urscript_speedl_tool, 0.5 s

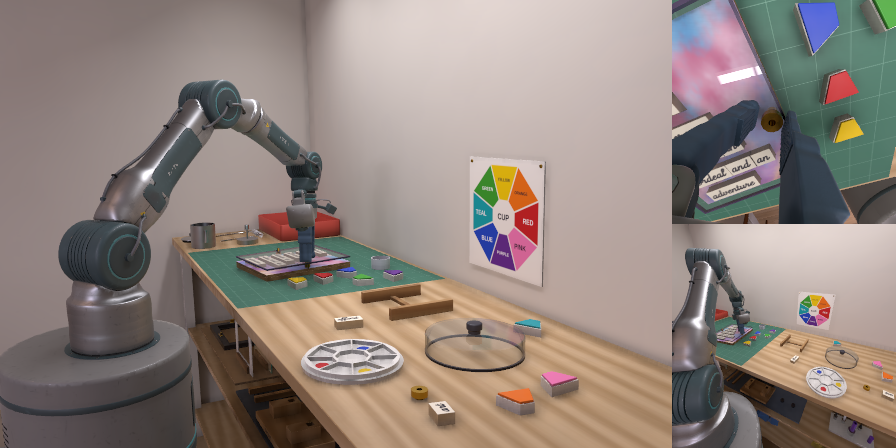R -93 363 1652, -1 100 -10, -13 -10 -99, 32. Base. Camera 414, -1 16 99, 100 3 0

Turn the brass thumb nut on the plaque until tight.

speedl(in_tool([0.017, -0.012, -0.001, 0.00, 0.16, -1.57]), a=5)
rq_move(164)
set_base([0.000, 0.000, 0.000])
